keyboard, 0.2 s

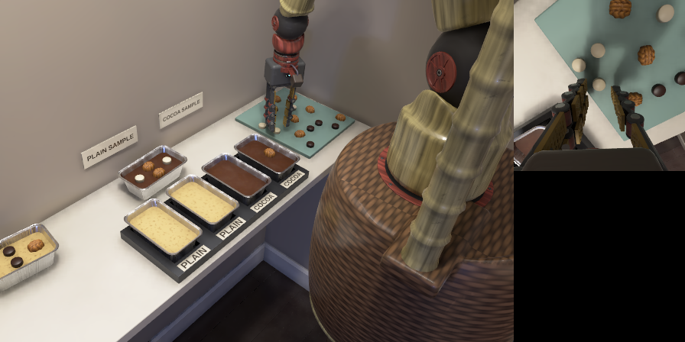R 110 740 1110, 0 100 0, 94 0 35, 34. Base. Camera 796, 4 64 77, 100 -7 0

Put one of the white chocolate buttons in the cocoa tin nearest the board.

> f12
